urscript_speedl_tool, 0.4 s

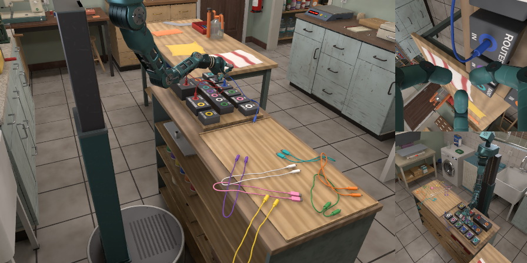R 154 699 1684, 40 65 65, -91 39 17, 24, tips 0 -21 136, 17 10 136, -18 10 137. Base. Camera 1717, 1 54 84, 100 -1 0

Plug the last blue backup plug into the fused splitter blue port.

speedl(in_tool([-0.009, -0.005, -0.023, 0.00, 0.00, 0.00]), a=5)
rq_move(214)
set_thumb([0.000, 0.003, 0.001])
set_index([0.000, 0.000, 0.000])
set_middle([0.000, 0.000, 0.000])
set_base([0.000, 0.000, 0.000])
